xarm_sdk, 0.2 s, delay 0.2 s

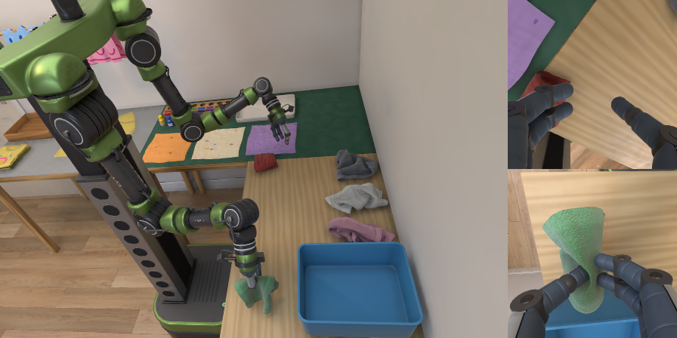R 451 -382 163, -1 9 -100, -6 99 9, 4, tips 0 -10 144, 12 11 146, -12 11 146. L 516 275 163, 10 -14 -99, 56 -81 17, 40, tips 0 29 145, 12 -28 146, -12 -28 147. Base. Camera 651 -893 1062, -18 73 -66, 98 9 -17
right.set_servo_cartesian([451.3, -382.4, 163.4, 175.0, -0.1, -176.5])
right.set_gripper_position(28)
right.move_thumb(0.0, -10.3, 144.3)
right.move_index(11.5, 10.8, 146.0)
right.move_middle(-11.5, 11.3, 146.0)
left.set_servo_cartesian([515.8, 274.6, 163.1, 170.1, -0.2, 34.9])
left.set_gripper_position(268)
left.move_thumb(0.0, 28.9, 145.3)
left.move_index(11.5, -28.1, 146.4)
left.move_middle(-11.5, -27.9, 146.7)
base.move(0.0, 0.0, 0.0)

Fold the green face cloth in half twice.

right.set_servo_cartesian([451.8, -414.8, 155.0, 177.9, -0.1, -179.9])
right.set_gripper_position(0)
right.move_thumb(0.0, -4.9, 142.2)
right.move_index(11.5, 5.9, 144.0)
right.move_middle(-11.5, 6.9, 144.6)
left.set_servo_cartesian([515.7, 274.7, 163.1, 170.1, -0.1, 34.9])
left.set_gripper_position(273)
left.move_thumb(0.0, 29.0, 145.2)
left.move_index(11.5, -28.7, 146.6)
left.move_middle(-11.5, -29.0, 147.0)
base.move(0.0, 0.1, 0.0)
